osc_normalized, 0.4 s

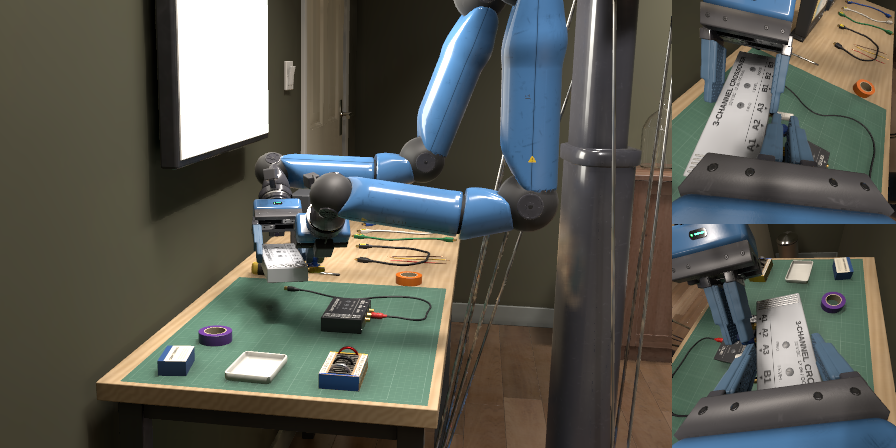R 477 -8 118, -15 77 -63, 98 19 0, 75. L 411 17 123, 16 -76 -63, -98 -20 -1, 11. Base. Camera 348 1521 481, 2 -98 -19, -100 -2 1

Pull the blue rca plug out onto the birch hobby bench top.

[0.000, 0.000, 0.000, 0.000, 0.000, 0.000, -0.38, -0.055, -0.016, 0.007, -0.022, 0.076, 0.019, 0.99, 0.000, 0.000, 0.000]
